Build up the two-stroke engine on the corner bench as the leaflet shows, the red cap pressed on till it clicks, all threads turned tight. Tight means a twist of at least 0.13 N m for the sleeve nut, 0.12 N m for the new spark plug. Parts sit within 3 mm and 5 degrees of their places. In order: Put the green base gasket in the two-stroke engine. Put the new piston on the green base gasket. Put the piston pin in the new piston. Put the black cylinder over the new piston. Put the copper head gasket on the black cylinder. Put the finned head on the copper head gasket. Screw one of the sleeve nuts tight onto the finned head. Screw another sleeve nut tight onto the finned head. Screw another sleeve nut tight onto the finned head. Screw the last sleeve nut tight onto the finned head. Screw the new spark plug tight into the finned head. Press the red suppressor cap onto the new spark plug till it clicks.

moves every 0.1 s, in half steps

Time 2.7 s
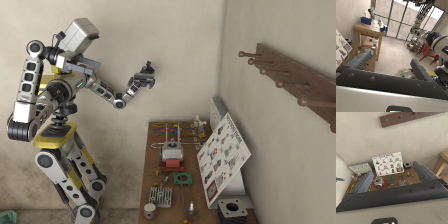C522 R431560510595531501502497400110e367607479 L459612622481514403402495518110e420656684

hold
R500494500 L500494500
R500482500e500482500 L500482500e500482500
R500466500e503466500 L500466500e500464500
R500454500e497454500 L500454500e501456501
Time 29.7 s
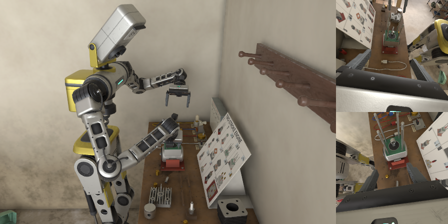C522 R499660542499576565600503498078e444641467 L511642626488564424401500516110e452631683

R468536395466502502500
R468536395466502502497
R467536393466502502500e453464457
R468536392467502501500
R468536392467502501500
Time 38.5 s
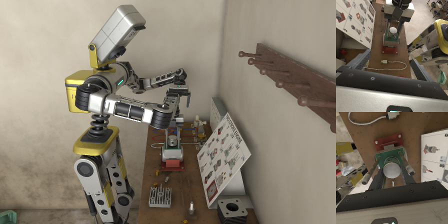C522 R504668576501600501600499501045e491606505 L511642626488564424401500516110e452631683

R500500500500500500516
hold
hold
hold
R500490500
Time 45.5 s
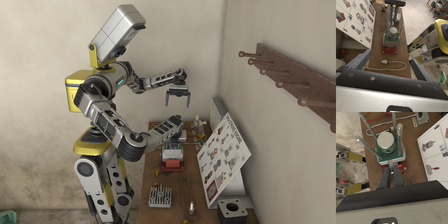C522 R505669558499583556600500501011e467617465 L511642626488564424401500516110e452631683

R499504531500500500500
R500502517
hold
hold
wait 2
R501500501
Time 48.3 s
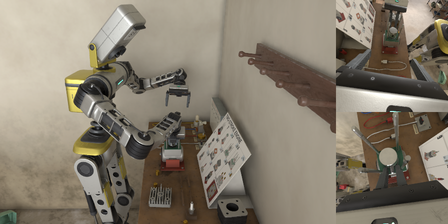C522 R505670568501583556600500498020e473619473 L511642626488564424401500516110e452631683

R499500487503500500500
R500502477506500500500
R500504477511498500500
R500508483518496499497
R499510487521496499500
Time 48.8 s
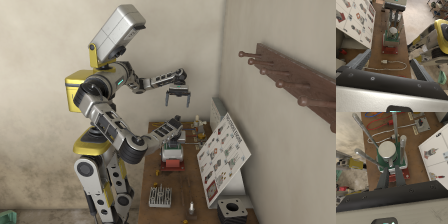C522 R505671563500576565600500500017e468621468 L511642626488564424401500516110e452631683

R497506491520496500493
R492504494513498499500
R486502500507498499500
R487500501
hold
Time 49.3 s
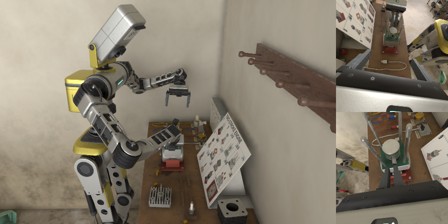C522 R502672562499570571600500502010e462624465 L511642626488564424401500516110e452631683

hold
hold
R500500503
R501500507
R501500510
R500500511
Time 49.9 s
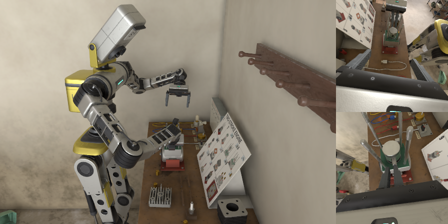C522 R502672564499570571600500502010e463624465 L511642626488564424401500516110e452631683

R500500511
R500500511
R500500511
R500500511
R500500511
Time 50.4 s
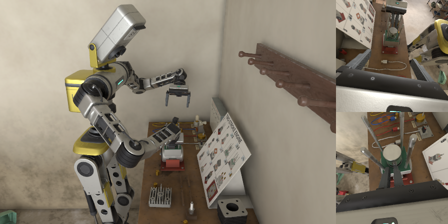C522 R502672567499570571600500502010e465625467 L511642626488564424401500516110e452631683

R500500511
R501500510
R501500510
R500500508
hold
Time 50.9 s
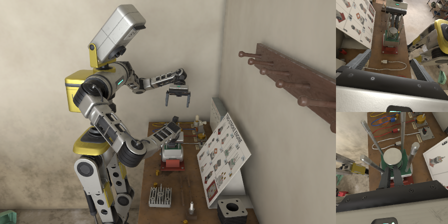C522 R502672570499570571600500502010e466625469 L511642626488564424401500516110e452631683

hold
hold
R500500483
R501498463
R500490448
R498482441
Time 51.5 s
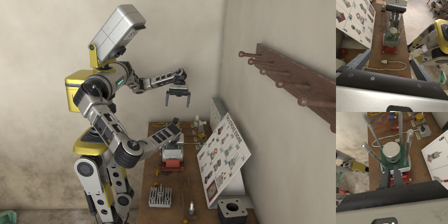C522 R502671563499570571600500502010e463624465 L511642626488564424401500516110e452631683

R501484449
R502488465
R500494483
hold
hold
hold
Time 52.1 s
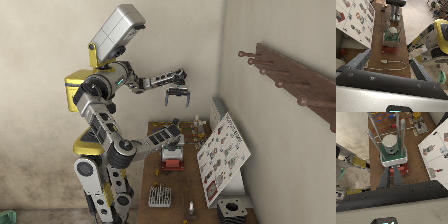C522 R503668555499570571600500502010e458621460 L511642626488564424401500516110e452631683

hold
R512502480494510503511
R525506457491520506536
R538512430487530507500
R551516409483540508529e482472476
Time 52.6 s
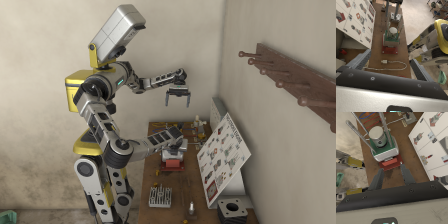C522 R509670543508576565599504484060e456618457 L511642626488564424401500516110e452631683

R560516398481548507500e481468474
R561514394484552507521
R561514391487552504500
R563514389487552501511
R563514389492554500500
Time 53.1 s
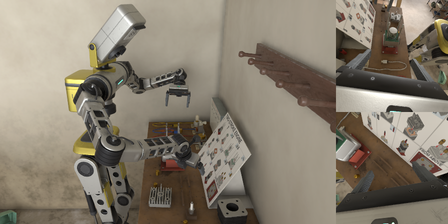C522 R526674513531584544579503439106e451612451 L511642626488564424401500516110e452631683

R561514391494554497503
R561514391496554493500
R561512391499554490500
R560512392503552489500
R557512395504550487500
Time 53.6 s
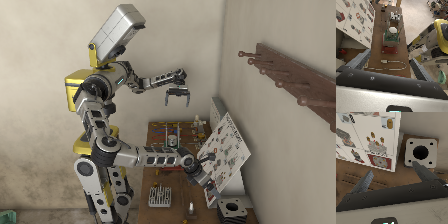C522 R543678483554581522539499408109e448613450 L511642626488564424401500516110e452631683

R551508409504544487500
R542506426504536487500
R531506445503524489500
R520504464503516492500
R512502483501508496500
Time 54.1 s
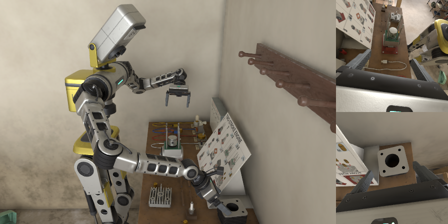C522 R552680467566575509514500401109e449615451 L511642626488564424401500516110e452631683

R504500496
hold
hold
hold
R514514503500500500496e517502509
R527528505
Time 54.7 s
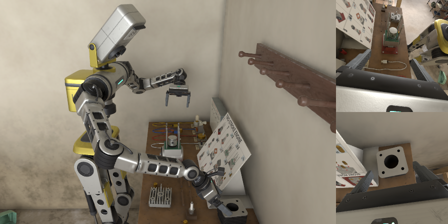C522 R554681467566575509514500401106e450616452 L511642626488564424401500516110e452631683

R532532505499500499500
R531532503
R524528502
R518520502
R516516502
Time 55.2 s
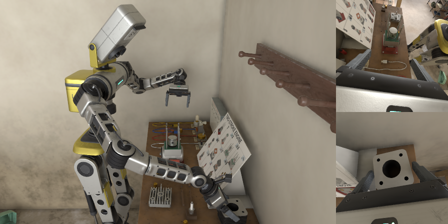C522 R561688468566574509514500401105e458620459 L511642626488564424401500516110e452631683

R513514502
R507508502
hold
hold
R500500500500500500474
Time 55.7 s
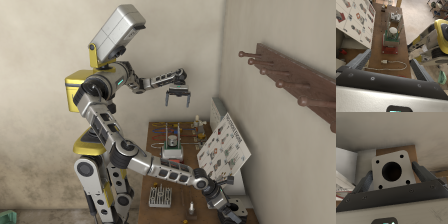C522 R563690469566574509514500401105e460621461 L511642626488564424401500516110e452631683

hold
hold
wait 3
R500496500
R500480500
R497456500
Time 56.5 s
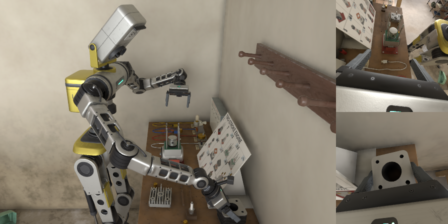C522 R562690469565575509514500401094e460621461 L512642625488564425401500516110e452631683

R489418497
R476390495
R461376494
R451378498
R447382512500494497500
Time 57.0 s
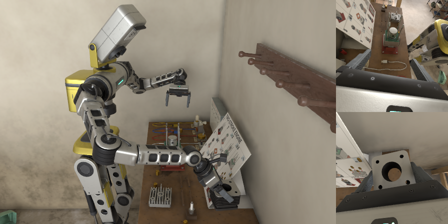C522 R552664468565576509514500401094e448610449 L511642625488564424401500516110e452631683

R447396534499486501500
R452416568494474506500
R457436597494466508500e501474496
R460450611494460508500e516478502
R460452614494458508500
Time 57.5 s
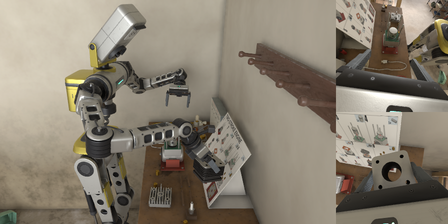C522 R539648489553582521542497409094e444601445 L511642626488564424401500516110e452631683

R458454615497458508500
R460452614500458506500
R460454614500456503500
R460452614501456501500
R458452615503456503500
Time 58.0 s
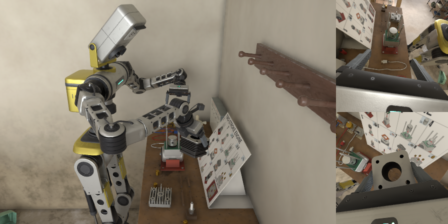C522 R527638520535585539574500433094e454600449 L511642626488564425401500516110e452631683

R458454612504458501500
R457458614507458499500e549492531
R458462612509458497500e550494535
R456468612510456499500e552500542
R456474612511458497500
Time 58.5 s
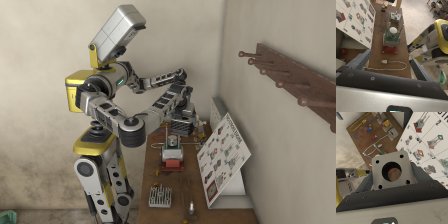C522 R515630551516582555595503468094e468600459 L511642626488564425401500516110e452631683

R456486612513460496500
R457496608514462495500
R464502593514468495500
R470504573511474495500
R481510546509484497500
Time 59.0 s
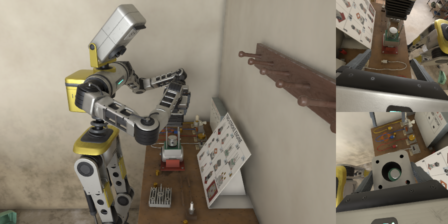C522 R505632577500575566600500499094e479606474 L511642626488564424401500516110e452631683

R491514522506492497500
R497508506
hold
hold
R499492499501500501500
hold
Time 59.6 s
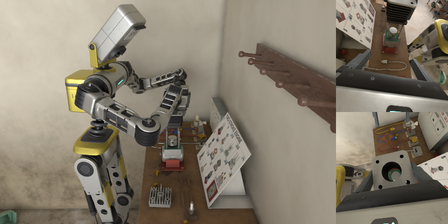C522 R505634578499575567600500501094e480608476 L511642626488564424401500516110e452631683

hold
R499496499501500499500
R497498497
R497500497
R499500499
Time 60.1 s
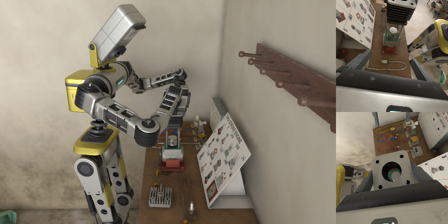C522 R505635578499574567600500501094e479609475 L511642626488564424401500516110e452631683

R499502499
R499502499
R500502497
R500500497
R499500499
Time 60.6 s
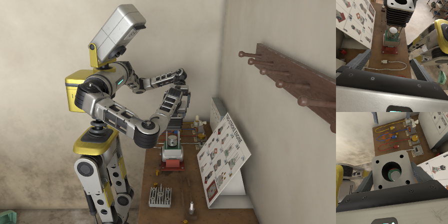C522 R505638578499574567600500501094e479610475 L511642626488564424401500516110e452631683

hold
hold
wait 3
R499490499
hold
hold
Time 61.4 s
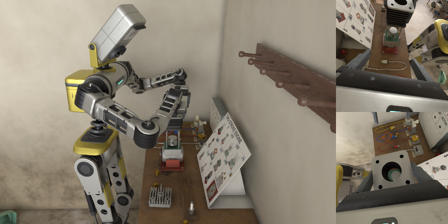C522 R504638578499574567600500501094e479610475 L511642626488564424401500516110e452631683

hold
R499512499
R499530499
R499542499
R499538499
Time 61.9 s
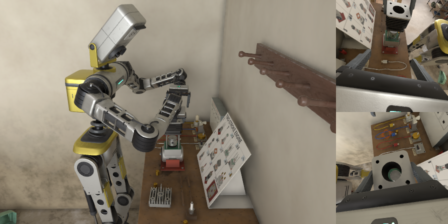C522 R505646578500574567600500501094e477613475 L511642626488564424401500516110e452631683

R499536499
R499530499
R499522499
R499518499
R499516499
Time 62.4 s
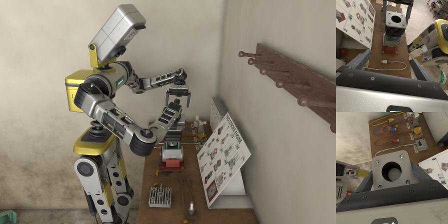C522 R504655578499574567600500501094e476618476 L511642626488564424401500516110e452631683

R499516499
R499520499
R499524499
R500520497
R500516497
